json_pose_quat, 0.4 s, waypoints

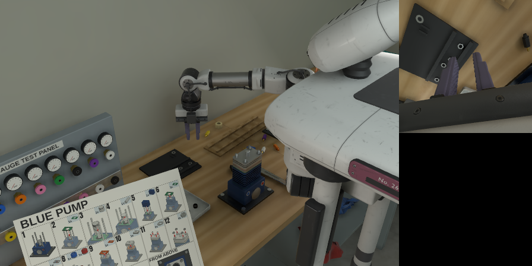R 771 -69 947, -1 1 -100, -68 -73 0, 23. Base. Camera -176 713 1751, 64 -55 -54, -67 -74 -3
{"arm": {"position": [0.771, -0.069, 0.947], "rotation": [0.000, -0.930, 0.368, 0.007], "gripper": 0.023}, "base": [0.000, 0.000, 0.000]}

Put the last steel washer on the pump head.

{"arm": {"position": [0.876, -0.052, 0.871], "rotation": [0.000, -0.930, 0.368, 0.001]}}
